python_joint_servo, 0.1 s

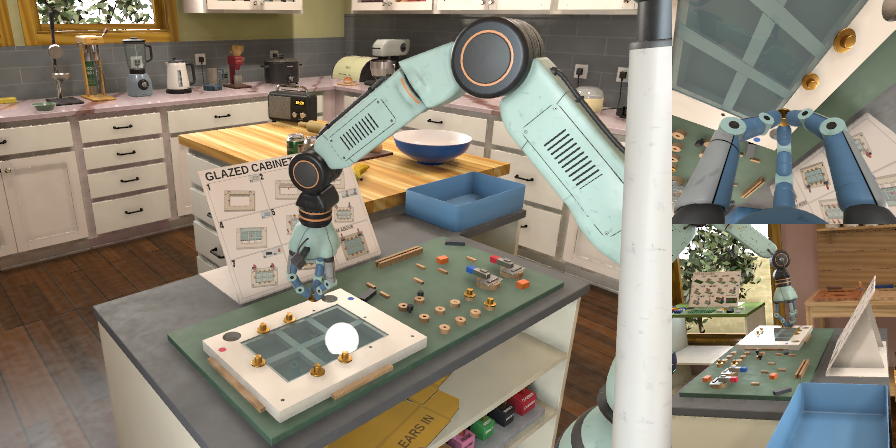R joints -17 30 92 -10 46 20, 525 147 92, 11 -5 -99, 99 6 10, 7, tips 0 -12 146, 10 6 146, -10 6 146. Torso joints 274. Base. Camera -227 728 586, 71 -60 -35, -64 -77 0
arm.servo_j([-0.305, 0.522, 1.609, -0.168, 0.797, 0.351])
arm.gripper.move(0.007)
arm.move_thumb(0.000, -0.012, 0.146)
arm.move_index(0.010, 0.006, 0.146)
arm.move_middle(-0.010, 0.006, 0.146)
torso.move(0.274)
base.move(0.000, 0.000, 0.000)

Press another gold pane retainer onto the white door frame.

arm.servo_j([-0.247, 0.598, 1.506, -0.049, 0.874, 0.282])
arm.gripper.move(0.000)
arm.move_thumb(0.000, -0.004, 0.142)
arm.move_index(0.000, 0.000, 0.140)
arm.move_middle(0.000, 0.000, 0.141)
